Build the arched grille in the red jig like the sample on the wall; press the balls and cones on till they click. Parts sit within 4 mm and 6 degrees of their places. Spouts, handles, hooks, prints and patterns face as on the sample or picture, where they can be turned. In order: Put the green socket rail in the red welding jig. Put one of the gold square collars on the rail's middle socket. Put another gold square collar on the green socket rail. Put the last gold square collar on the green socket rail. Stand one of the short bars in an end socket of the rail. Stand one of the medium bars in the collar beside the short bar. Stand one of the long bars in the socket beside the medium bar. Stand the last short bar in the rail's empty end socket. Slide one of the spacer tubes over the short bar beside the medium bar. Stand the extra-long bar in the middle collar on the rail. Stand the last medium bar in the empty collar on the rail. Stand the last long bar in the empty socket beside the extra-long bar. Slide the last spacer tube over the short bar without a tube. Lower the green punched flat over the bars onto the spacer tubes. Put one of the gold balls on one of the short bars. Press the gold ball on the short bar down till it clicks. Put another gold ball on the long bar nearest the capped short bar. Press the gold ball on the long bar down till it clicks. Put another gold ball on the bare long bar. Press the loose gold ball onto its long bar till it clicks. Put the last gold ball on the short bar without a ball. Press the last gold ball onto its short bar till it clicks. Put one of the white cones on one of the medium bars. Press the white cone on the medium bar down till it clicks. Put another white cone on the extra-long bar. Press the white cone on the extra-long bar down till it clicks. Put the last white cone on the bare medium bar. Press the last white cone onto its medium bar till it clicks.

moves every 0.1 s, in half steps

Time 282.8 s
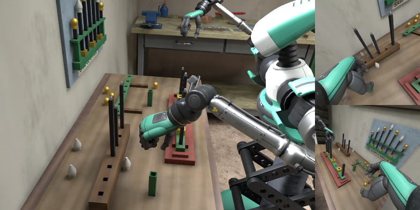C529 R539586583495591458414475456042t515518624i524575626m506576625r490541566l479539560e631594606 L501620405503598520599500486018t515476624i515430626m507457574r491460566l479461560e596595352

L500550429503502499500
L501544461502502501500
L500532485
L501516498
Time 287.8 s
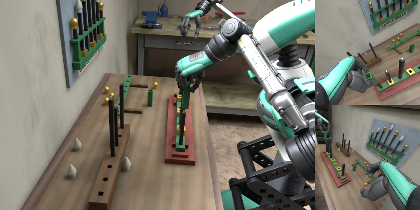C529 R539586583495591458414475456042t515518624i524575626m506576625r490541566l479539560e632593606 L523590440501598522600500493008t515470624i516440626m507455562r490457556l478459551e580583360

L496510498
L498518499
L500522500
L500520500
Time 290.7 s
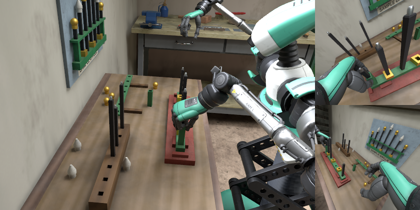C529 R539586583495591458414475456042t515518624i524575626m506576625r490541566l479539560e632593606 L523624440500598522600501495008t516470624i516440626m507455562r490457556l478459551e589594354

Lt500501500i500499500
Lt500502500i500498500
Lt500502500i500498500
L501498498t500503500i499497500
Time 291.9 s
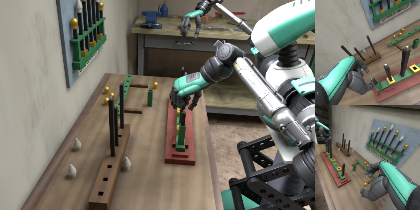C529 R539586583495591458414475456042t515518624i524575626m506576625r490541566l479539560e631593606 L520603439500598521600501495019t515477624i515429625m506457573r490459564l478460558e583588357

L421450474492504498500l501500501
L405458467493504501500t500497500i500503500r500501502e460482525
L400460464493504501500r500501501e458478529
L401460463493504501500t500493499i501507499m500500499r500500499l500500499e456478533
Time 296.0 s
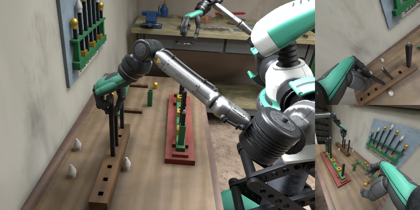C529 R539586583495591458414475456042t515518624i524575626m506576625r490541566l479539560e631593606 L469600421500600506599501486001t516465624i517442625m507456568r490460560l479460554e560584374

L506426507m500500497r500499497l500500498
L510430511498498499500t500492498m500500497l500499498
L519438522
L528446535497498501500t501492498m500499498r500499498e503470512
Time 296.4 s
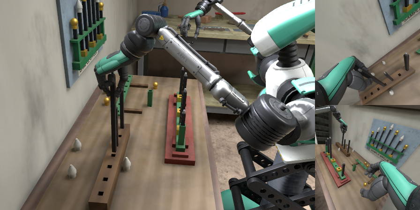C529 R539586583495591458414475456042t515518624i524575626m506576625r490541566l479539560e632593606 L471586423500600505599500487001t515465624i516442625m507456564r490459558l479459552e558578378

L541458550497498501500
L551470561r499499499l500499499
L560480574498496499500
L568484582498496499500
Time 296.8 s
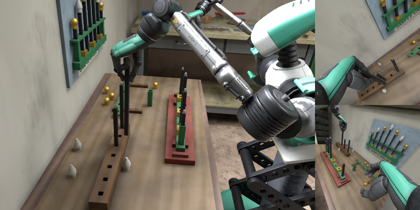C529 R539586583495591458414475456042t515518624i524575626m506576625r490541566l479539560e631594606 L480580435500600504599501489001t515465624i517442625m507455563r490458556l478458551e559574380

L571486588498496499500
L573488589498496499500e496472522
L574488592
L574486592497496501500
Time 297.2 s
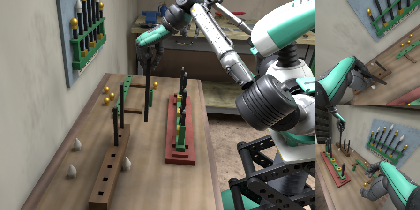C529 R539586583495591458414475456042t515518624i524575626m506576625r490541566l479539560e631594606 L495578453500600502600500491001t515465624i517442625m507455563r490458556l478458551e558569384

L572486591
L573488589498496499500
L573492589498496499500e491464553
L570494586e491466558
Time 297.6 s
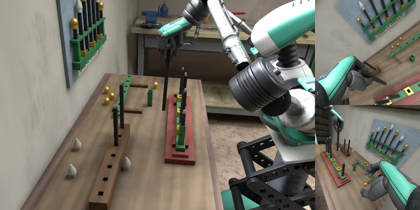C529 R539586583495591458414475456042t515518624i524575626m506576625r490541566l479539560e631593606 L510576471500600500600501494001t515465624i517442625m507455563r490458556l478458551e555563394

L565496579498498499500e495466557
L557498571498498499500e498468556
L546498557498496499500e505468546
L535500543498498499500e513468535
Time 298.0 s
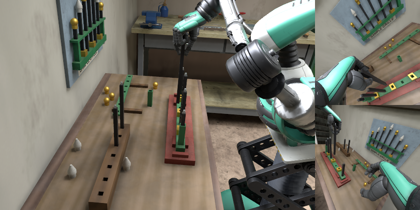C529 R539586583495591458414475456042t515518624i524575626m506576625r490541566l479539560e631593606 L522576486500600499600500496001t515465624i517442625m507455563r490458556l478458551e555556405

L522510528e509480519
L514522518500500500500e500496509
L507532508500498500500e495506502
L504538502t502491498r500499499e493512497
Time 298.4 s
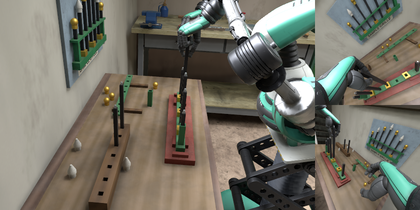C529 R539586583495591458414475456042t515518624i524575626m506576625r490541566l479539560e631594606 L526581490500600498600500497001t515465624i517442625m507455563r490458556l478458551e556554407

L500528500e494510495
L500516500e495506496
L500504500e499502497
L503502499
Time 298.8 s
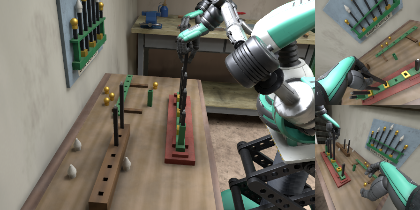C529 R539586583495591458414475456042t515518624i524575626m506576625r490541566l479539560e632593606 L526585490500600498600500497001t516465625i516442625m507455563r490457555l478458551e555556407

hold
hold
hold
hold
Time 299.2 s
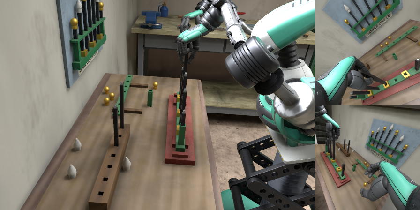C529 R539586583495591458414475456042t515518624i524575626m506576625r490541566l479539560e631594606 L526586490500600498600500497001t516465625i516442625m507455563r490457555l478458551e555556407

hold
hold
L501498498
L502500496
L503500495
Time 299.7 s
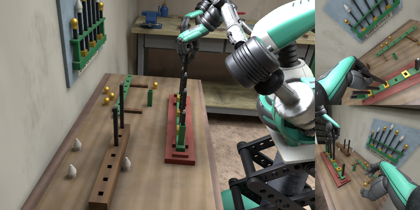C529 R539586583495591458414475456042t515518624i524575626m506576625r490541566l479539560e631594606 L526586490500600498600500497001t516465625i516442625m507455563r490457555l478458551e555556406

L503500493
hold
L502498496
L502500496
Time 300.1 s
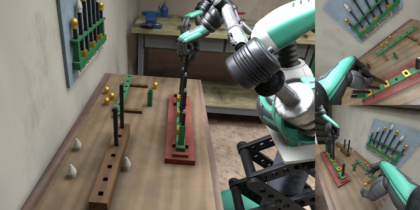C529 R539586583495591458414475456042t515518624i524575626m506576625r490541566l479539560e631594606 L526586489500600498600500498001t516465625i516442625m507455563r490457555l478458551e555556405

L504506497
L503512499
hold
L500506500
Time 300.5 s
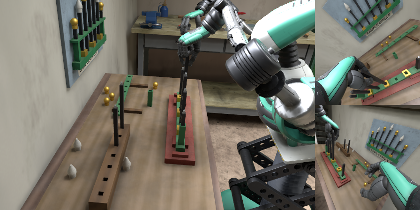C529 R539586583495591458414475456042t515518624i524575626m506576625r490541566l479539560e631594606 L527587488500600498600500497001t516464625i517442625m507455563r490457555l478458551e555557405

Lt501492497i500507498
hold
hold
hold
L501500498
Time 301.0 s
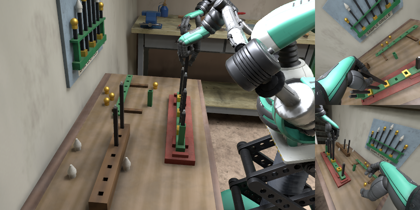C529 R539586583495591458414475456042t515518624i524575626m506576625r490541566l479539560e631594606 L527587488500600498600500498001t516464624i516442625m507455563r490457555l478458551e555557405

L501496498
L500492500
L502490501
hold
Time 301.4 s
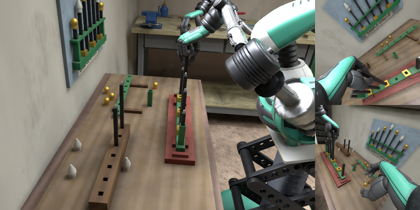C529 R539586583495591458414475456042t515518624i524575626m506576625r490541566l479539560e631594606 L526586488500600498600500498001t516464624i516441625m507455563r490457555l478458551e555556405

hold
hold
hold
hold
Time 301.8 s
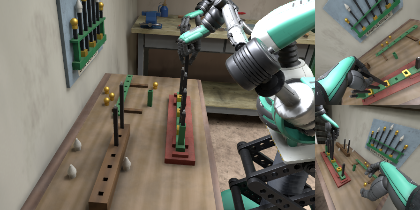C529 R539586583495591458414475456042t515518624i524575626m506576625r490541566l479539560e631594606 L527586488500600498600500497001t516464624i516441625m507455563r490457555l478458551e555556405

hold
hold
L500496500
L497496501500502500500
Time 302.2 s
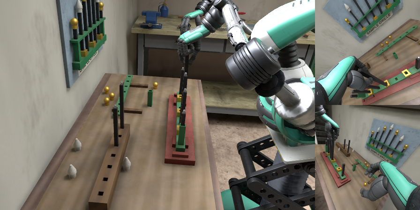C529 R539586583495591458414475456042t515518624i524575626m506576625r490541566l479539560e631594606 L527586488500600498600500497001t516464624i516441625m507455563r490457555l478458551e555556405

L496498500500504500500
L496498500500506500500
L496498500500506500500
L495498502
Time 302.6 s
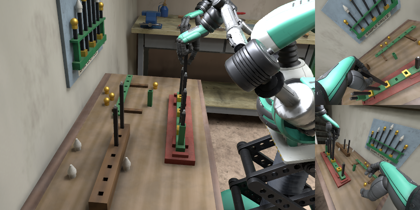C529 R539586583495591458414475456042t515518624i524575626m506576625r490541566l479539560e631594606 L526586489500600498600500494001t516464624i516441625m507455563r490457555l478458551e555557405

L495498502500504500500
L497498501t500493497i502509497
L500504500
L501510498
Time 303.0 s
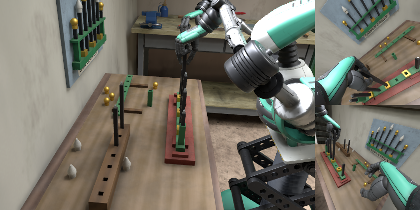C529 R539586583495591458414475456042t515518624i524575626m506576625r490541566l479539560e631594606 L525587489500600498600500492001t516465624i516442625m507455563r490457555l478458551e554558405

L501510498
hold
hold
L502496501
hold
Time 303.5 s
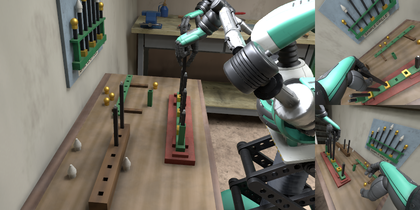C529 R539586583495591458414475456042t515518624i524575626m506576625r490541566l479539560e631594606 L525588489500600498600500492001t516465624i517442625m507455563r490457555l478458551e554558404

hold
hold
L500504500
L500512500
L501518498
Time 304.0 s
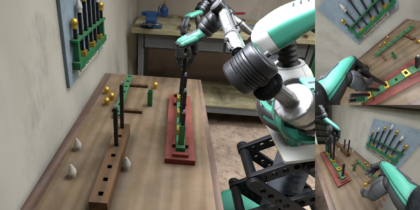C529 R539586583495591458414475456042t515518624i524575626m506576625r490541566l479539560e631594606 L525590489500600498600500492001t516465624i517442625m507455563r490457555l478458551e554559404

L501516498
L500514500e501500494
L500512500
L502506501501500503500
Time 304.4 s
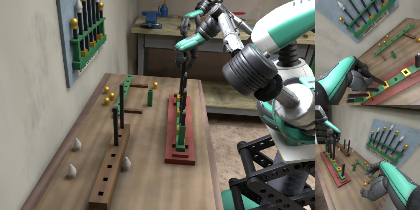C529 R539586583495591458414475456042t515518624i524575626m506576625r490541566l479539560e632593606 L525593489500600498600500492001t516465624i517442625m507455563r490457555l478458551e553559403

hold
hold
hold
hold
L503502495502500501500
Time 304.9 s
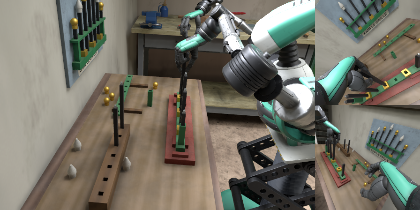C529 R539586583495591458414475456042t515518624i524575626m506576625r490541566l479539560e632593606 L525594489499600498600501492001t516465624i517442625m507455563r490457555l478458551e553559403

L504510491504502500500
L504516486506502501500
L504516486506500501500
L506514487505500503500
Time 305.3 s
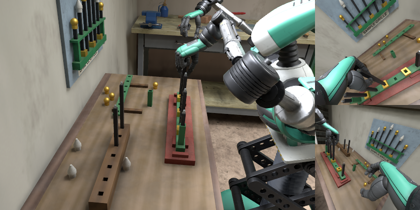C529 R539586583495591458414475456042t515518624i524575626m506576625r490541566l479539560e632593606 L525597486499600502600502492001t516465624i517442625m507455563r490457555l478458551e553562399

L504512491505500503500t500494499i500506498
L503508495t500498500i500502500
L502504496t500501500i500499500
Li500499500
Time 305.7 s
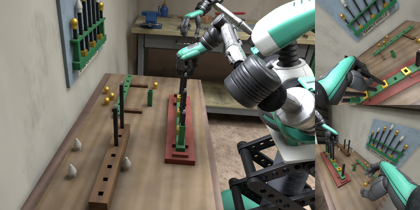C529 R539586583495591458414475456042t515518624i524575626m506576625r490541566l479539560e632593606 L526599486497600505600503492003t516466624i516441626m507455563r490457555l478458551e554563396

Lt500502500i500498500
Lt500503500i500498500
L500498500t500505500i500494500m500500502r500501502l500501501
L500484500i499495500m500499504
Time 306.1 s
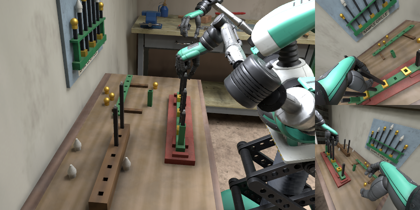C529 R539586583495591458414475456042t515518624i524575626m506576625r490541566l479539560e632593606 L526599486498600504600503492009t515470624i516437626m507455564r490458556l478459551e554564396

L502464501t500503500i499496500m500502507r500500505l501502505
L502444501i499498500m500501504r500501504l501501504
L500430500t500501501m500502505r500501507l501501506e513474510
L501426498e515472511
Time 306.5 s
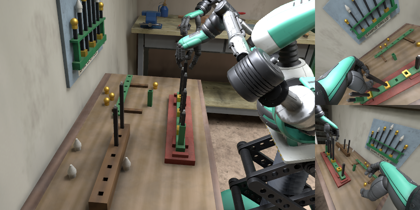C529 R539586583495591458414475456042t515518624i524575626m506576625r490541566l479539560e632593606 L526587486498600504600503492012t515472624i515434626m507457571r490459563l479460557e555560398

L499432497t500501500m500501503r500501504l500501504e513476510
L486448487m499500502r500500502l500500502e509488500
L470466470501500498500e507500485
L447486449m500499502
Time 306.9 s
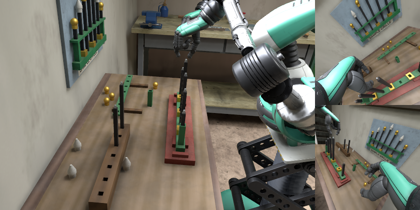C529 R539586583495591458414475456042t515518624i524575626m506576625r490541566l479539560e631593606 L522577482498600505600502492012t515473624i515434626m506457573r490460566l478461560e557557398

L430502432
L421516424m500499501
L421522424500498500500
L423526424
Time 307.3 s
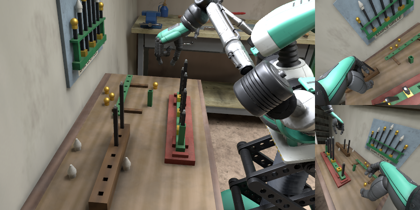C529 R539586583495591458414475456042t515518624i524575626m506576625r490541566l479539560e632593606 L505581467499600505600502492013t515473624i515434626m506456574r490459566l478461560e557564389

L423526424e508530464
L422526426501500498500e507526470
L420526425e505526476
L422526426
